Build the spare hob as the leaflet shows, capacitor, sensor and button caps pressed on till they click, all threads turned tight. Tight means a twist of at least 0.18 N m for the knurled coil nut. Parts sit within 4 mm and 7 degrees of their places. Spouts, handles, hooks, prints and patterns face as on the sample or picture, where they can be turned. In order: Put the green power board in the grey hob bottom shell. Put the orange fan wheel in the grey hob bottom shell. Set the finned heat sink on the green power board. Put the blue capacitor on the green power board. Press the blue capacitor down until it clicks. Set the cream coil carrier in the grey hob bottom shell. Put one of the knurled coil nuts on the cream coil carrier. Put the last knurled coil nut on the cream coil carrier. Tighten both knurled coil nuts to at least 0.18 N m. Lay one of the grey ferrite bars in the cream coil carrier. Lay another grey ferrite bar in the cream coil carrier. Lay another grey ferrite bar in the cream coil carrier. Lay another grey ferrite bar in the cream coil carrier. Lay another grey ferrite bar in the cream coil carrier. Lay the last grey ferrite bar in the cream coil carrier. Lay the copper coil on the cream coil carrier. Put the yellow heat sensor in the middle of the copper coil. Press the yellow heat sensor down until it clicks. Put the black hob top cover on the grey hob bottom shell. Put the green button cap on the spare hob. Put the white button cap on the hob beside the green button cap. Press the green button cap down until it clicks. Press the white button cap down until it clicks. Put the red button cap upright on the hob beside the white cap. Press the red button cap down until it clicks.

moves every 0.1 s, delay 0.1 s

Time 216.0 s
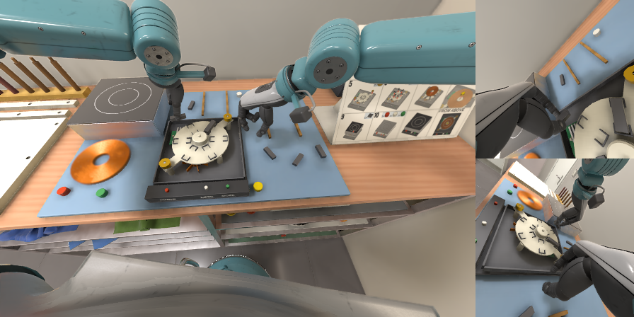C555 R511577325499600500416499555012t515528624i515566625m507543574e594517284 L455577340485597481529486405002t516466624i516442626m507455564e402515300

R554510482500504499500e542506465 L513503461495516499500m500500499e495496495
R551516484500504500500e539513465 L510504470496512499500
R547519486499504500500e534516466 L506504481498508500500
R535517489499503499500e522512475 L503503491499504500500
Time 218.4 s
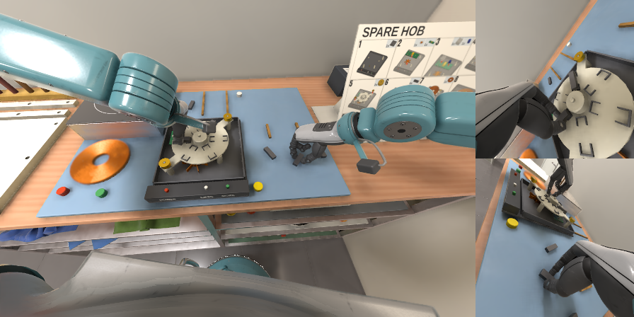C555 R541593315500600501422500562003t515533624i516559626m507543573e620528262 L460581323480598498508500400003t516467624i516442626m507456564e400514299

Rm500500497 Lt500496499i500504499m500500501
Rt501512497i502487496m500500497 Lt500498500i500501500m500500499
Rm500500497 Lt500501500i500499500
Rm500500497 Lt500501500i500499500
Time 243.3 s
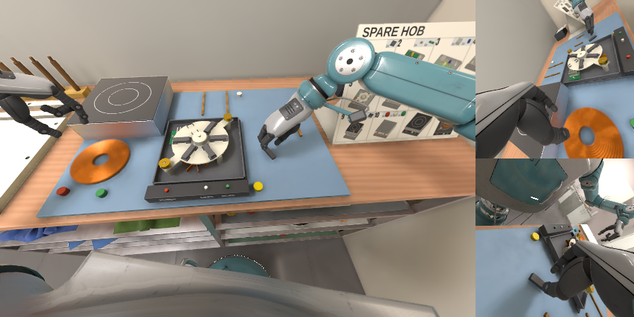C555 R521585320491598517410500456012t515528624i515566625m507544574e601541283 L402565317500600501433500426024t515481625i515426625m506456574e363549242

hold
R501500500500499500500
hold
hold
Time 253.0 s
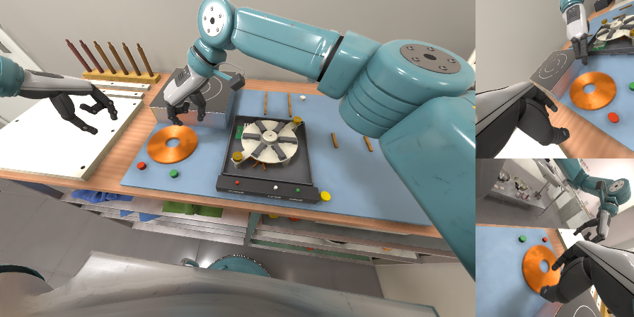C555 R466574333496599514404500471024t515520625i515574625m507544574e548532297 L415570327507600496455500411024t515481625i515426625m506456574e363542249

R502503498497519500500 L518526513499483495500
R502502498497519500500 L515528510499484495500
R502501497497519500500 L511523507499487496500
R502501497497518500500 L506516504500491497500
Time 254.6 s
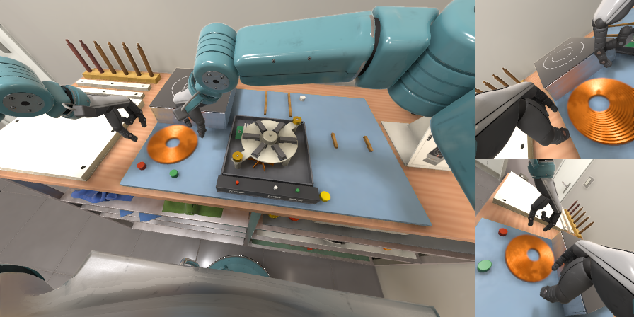C555 R469579329498600498431500573024t515520625i515574625m507544574e558522296 L426585334517598498486500401024t515481625i515426625m506456574e364538256

R501504498498519502500e497512502
R501504498498519502500e495517503
R501504499498518502500e495516502
R502505499499518503500e495510501
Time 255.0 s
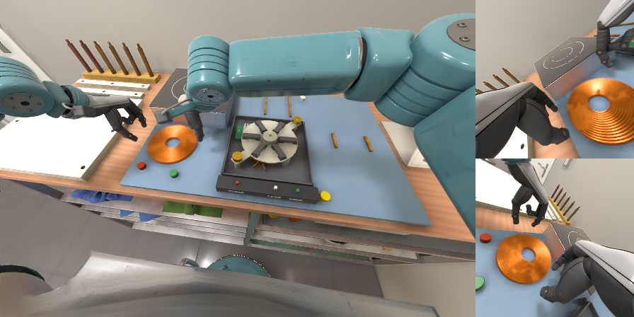C555 R469580328493600496454500589024t515520625i515574625m507544574e556527297 L426585334517598498486500401024t515481625i515426625m506456574e364538256

R501504498499519503500
R501505498499519503500
R501505499500519503500
R502505499500518502500
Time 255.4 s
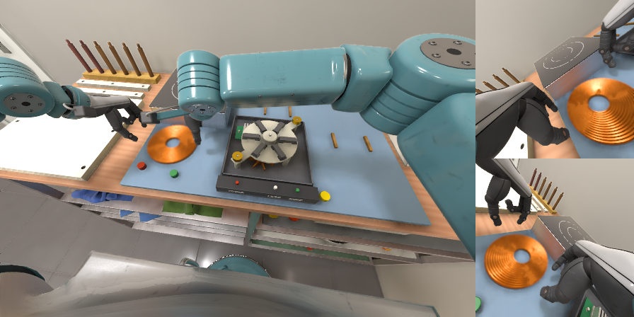C555 R469582328488599497480501598024t515520625i515574625m507544574e554531297 L426585334517598498486500401024t515481625i515426625m506456574e364538256

R501504499500518502500e490508500
R501504499500517503500e490514500
R500504499500513502500e492511500
R500503499500508501500
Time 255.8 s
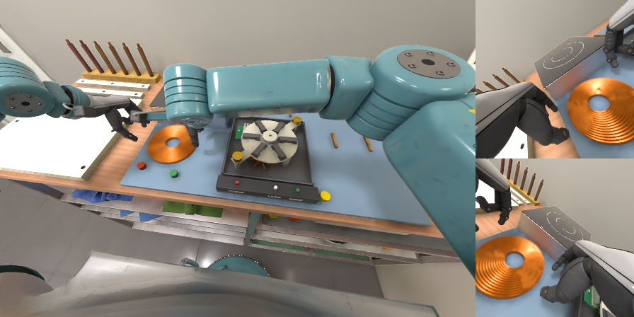C555 R470584328483599501506500600024t515520625i515574625m507544574e550534297 L426585334517598498486500401024t515481625i515426625m506456574e364538256

R500501500500504500500
hold
R500500499500500500500
hold
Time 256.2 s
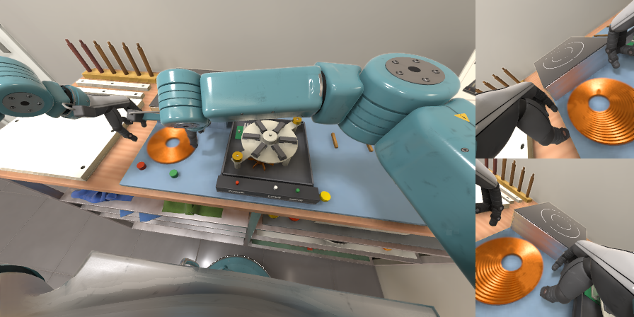C555 R470585328483598502514500599024t515520625i515574625m507544574e548535297 L426585334517598498486500401024t515481625i515426625m506456574e364538256

hold
hold
R501500500
R502500500 L501500500
hold
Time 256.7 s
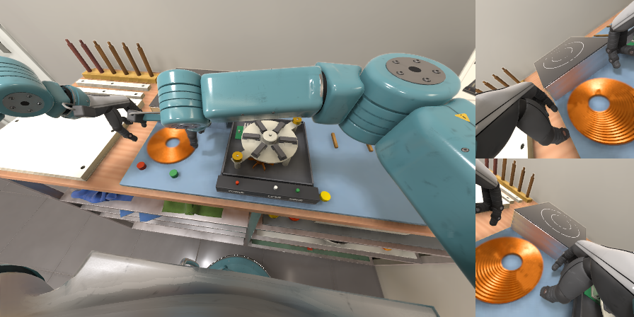C555 R470585327482598502514500599024t515520625i515574625m507544574e548535297 L426585334517598498486500401024t515481625i515426625m506456574e364538256

hold
hold
R499505500 L502505499501500500500
R497511500501500500500 L504511499
R497516500 L503516499501500499500
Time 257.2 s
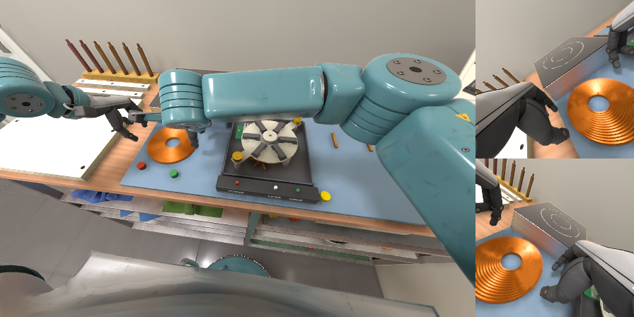C555 R470585327482598502514500599024t515520625i515574625m507544574e548536297 L426585334517598498486501401024t515481625i515426625m506456574e364538256

R497517500e497515500 L502517499
R498514500e498517499 L502515499
R498511500e498515499 L502511500
R497506500 L503506500
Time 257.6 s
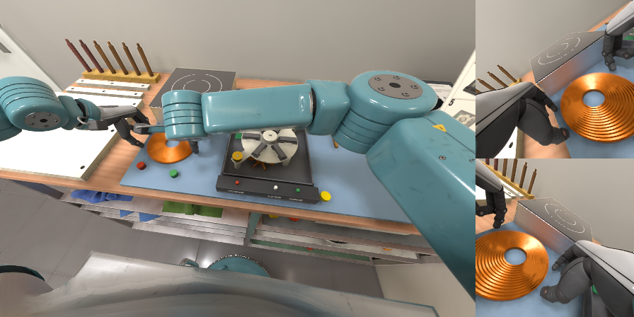C555 R469592327483598503514500599024t515520625i515574625m507544574e547541297 L427592333518598499486502401024t515481625i515426625m506456574e364538257

R496504500 L504503499
R495504501500500501500t502499500 L505504500500500499500
R494504501500500503500t504498500 L506503499500500497500t503500500
R493504501501500506500 L506503499499500494500t506500500
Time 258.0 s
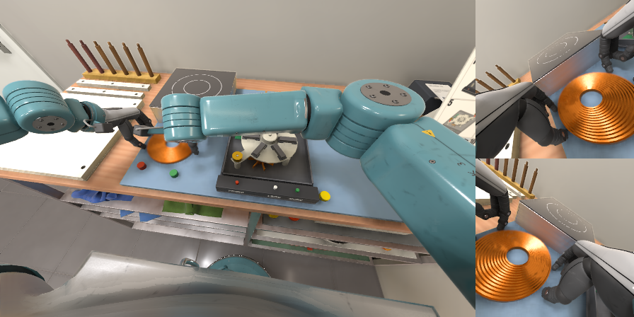C555 R468593328482598503514500599024t511520624i515574625m507544574e546543297 L429593333518598499486502401025t511481624i515426625m506456574e364538258

R493504501502501509500t507498501 L506503499498500490500t507500500
R493504500502500512500 L506503499498500488500t507500501
R492504500502500513500t509500501 L506503498499500487500t507500501i501501500
R493504499502500509500 L506503498499500491500t509499501
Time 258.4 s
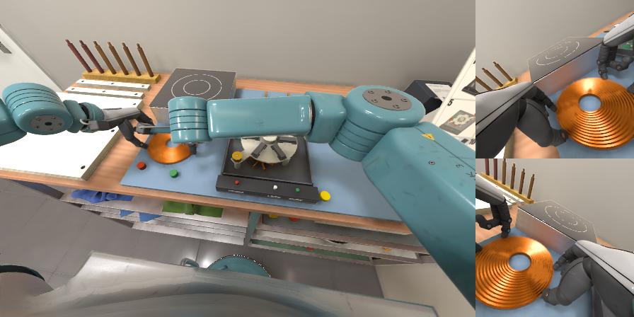C555 R466593328471596504514500599027t510518624i514576625m507544574e549546297 L430593333529596498486502401026t511481624i514424625m506456574e364539257

R492504499501499505500t512502500i502497500 L506504498t511499501i502503500
Rt510502500 Lt508498500i502503500m500500499
Rt507503500i502497500m500500499 Lt506498500
R492504498501499502500 L506504498499501497500m500500498
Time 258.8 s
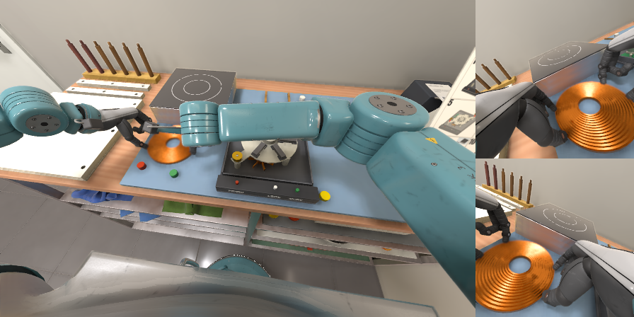C555 R466592329464593505515500599029t509516624i514576625m507544574e552548297 L431592333535594497487502401027t510482624i514423625m506456574e363540255

R493504498502499508500t506503501 L505504498498501491500
R495504498502499514500m500500499 L504504498498501486500
R495504498502499517500 L504503498498501483500
R495503498503499517500e519518496 L503502498498501482500
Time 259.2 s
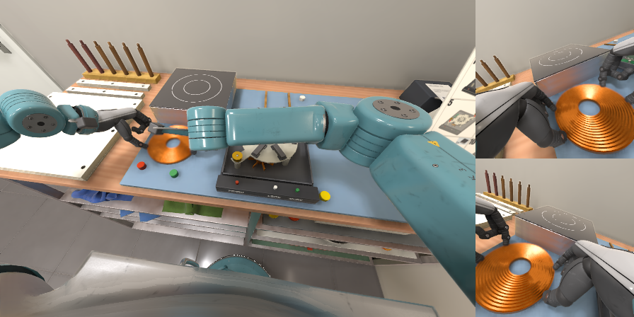C555 R466592329456590507515499599029t508517624i513577625m507544573e556551297 L431592333544590496487502401027t509482624i513422625m506456572e363541253

R495502498503499517500e517517495 L503501499498501483500
R494500498503499515500 L504499499498501485500
R493497498502499512500 L505495499499501489500
R492494498502499508500 L505493498500501493500
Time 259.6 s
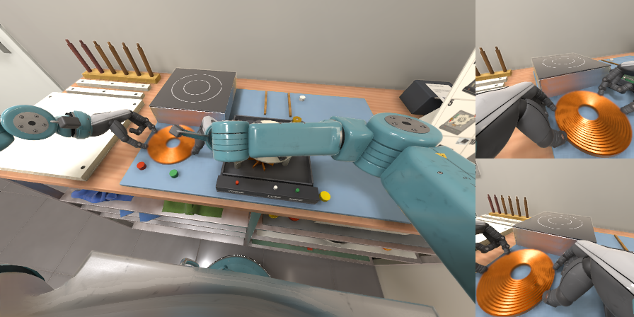C555 R466592329438578510515500599030t508516624i513578625m507544573e565557295 L430592333563577493487501401028t509482624i513421625m506456572e363542250

R492493498 L506494498500502496500
hold
R493498498
hold
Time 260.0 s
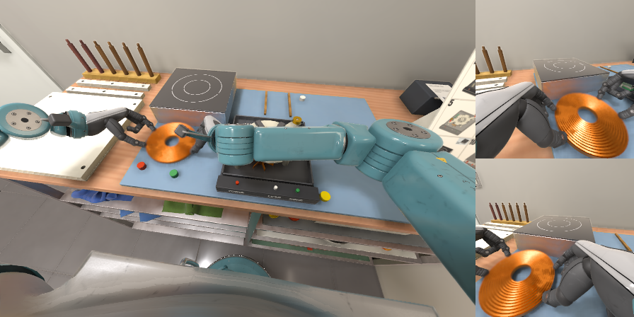C555 R466590329434574511516499599030t508516624i513578625m507544573e567559294 L430590333567574493487502401029t509483624i513421625m506456572e363543249

R493498498500498502500
R493497498499498502500 L508500498498501498500
R493496499498498501500 L508500498497501498500
R492496499497498501500 L507500498497501498500
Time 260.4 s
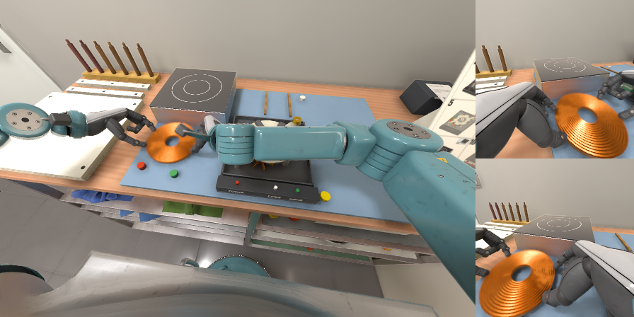C555 R466590329434574510516500599030t508516624i513579625m507544573e567559294 L430590333568573492488501401029t509483624i513421625m506456572e363543249

R492495499497498501500 L507499498497502498500
R492495498498498500500 L507499498496502498500
R492495499498498500500 L508499499496502498500
hold
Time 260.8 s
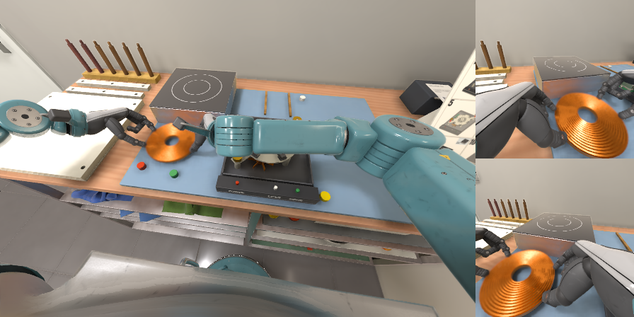C555 R466589329436576507515504599031t508516624i513579625m507544573e566557295 L430590333568572489488497401029t509483624i513421625m506456572e363542250

hold
hold
R492496492497499503500 L507497491496501499500
R491495485493499504500 L506495485493501500500
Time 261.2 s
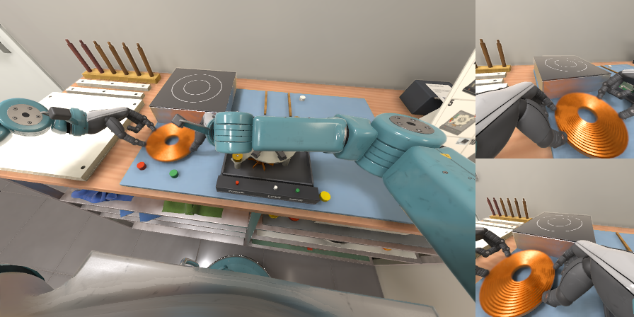C555 R466589329436576506516506599031t508516624i513579625m507544573e566556295 L430590333569572488488495401029t509483624i513421625m506456572e363542251

R490495478492498504500e496499501 L505494478491502501500
R489497474492498504500e495500501 L504496473491502501500
R488498473494498503500e493502500 L503498472494502500500
R489499475e492504500 L504500474497502499500
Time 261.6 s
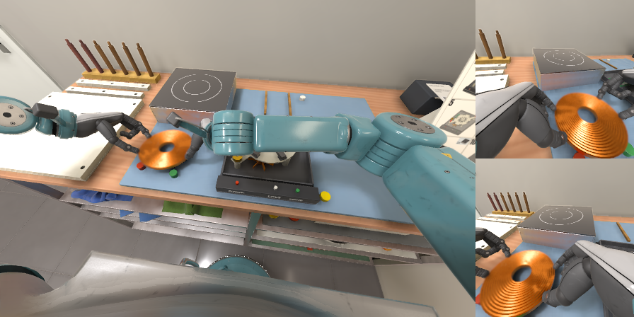C555 R465588320433574497515517597031t508516624i513579625m507544573e566556295 L428588324567572480488484402029t509483624i513421625m506456572e362543246

R490501482499499502500e493505499 L505502481498502499500e500501488
R491503490e495505499 L507504489
R493503495 L507503495
R500503499i500499500m500500502 L500503499t501499500i500501500
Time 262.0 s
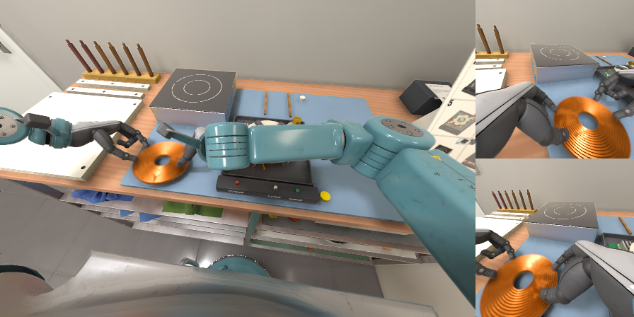C555 R462589314432573495514519597026t514519625i515574625m507544573e563558295 L429589318567571478487482402025t515481624i515425625m506456572e362545240

R506501499 L495502500t500501500m500500502
R506501499
Ri499501500
Lt498501500
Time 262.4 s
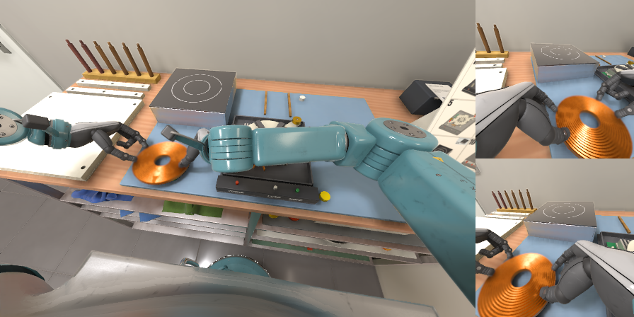C555 R463589314432573495514519597025t515519625i515574625m507544574e565559294 L428590318567571477487482403024t517480624i515425625m506457574e362545240

hold
R503499498501499496500 L497499498502501504500t497501500
R507499494501498490500 L493499496504502510500
R509498491502498486500 L492499494505502514500
R508499490502498485500 L492499494506502516500
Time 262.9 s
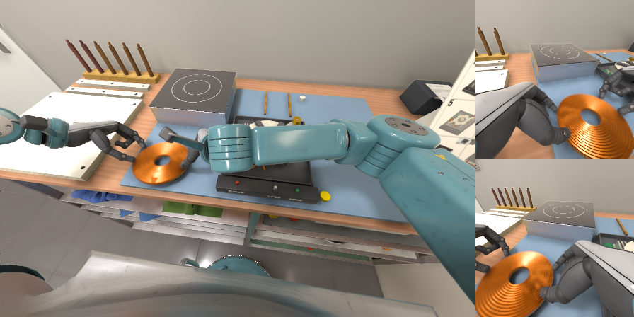C555 R465589312437577495514517597025t515519625i515574625m507544575e564556295 L427590318562576478486483402025t516481624i515425625m506457574e362545239

R505501492502498484500 L495499494506503516500t500500501
R501503495502498484500 L498500495506503516500t501500500
R498505497501498487500 L500503497505502513500
R497507499500499491500e485491501 L503506499503501510500
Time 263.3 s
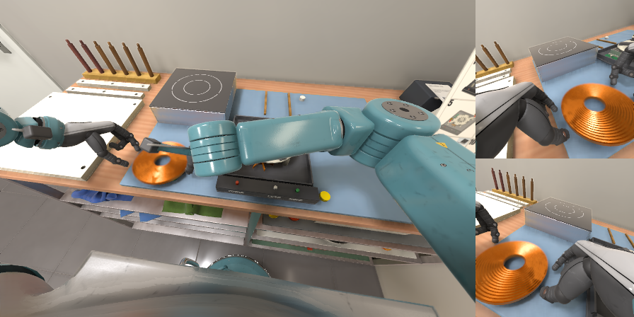C555 R468590309456590496514511598025t515519625i515574625m507544575e557550297 L424590315542589484486489402025t514481625i515425625m506457574e362545237

R495507501500499494500 L505507499
R493504502 L507504499500500502500
R492502501i501500500 L508501499
R490502501 L509500499
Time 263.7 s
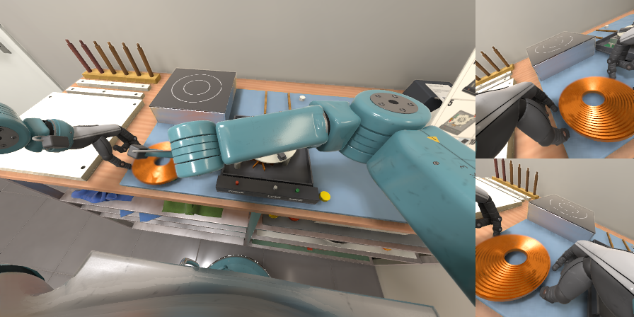C555 R466592309465594496514509599025t515519625i514574625m507544575e552547297 L425592315533593486486490401025t515481624i515425625m506457574e362544239

R490502501 L509500499
R489502500i501501501 L510500498
R490502500i501502501 L509501498
R491502500t504501500 Lt504498501i502503500
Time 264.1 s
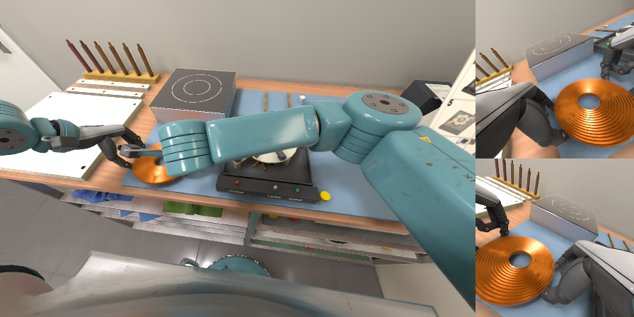C555 R464592310466594497515509598025t512518624i514573625m507544575e549547297 L428592315532594487487490401027t512482624i513423625m506456574e362543241

Rt505502500i502502501 Lt506498501i503505500
Rt506502500 Lt507497501i503506500
Rt507502500i503502501 Lt508497500i503507500
R492501499 L507500498t509496500
R492499500t508503500 L507498498i504508500
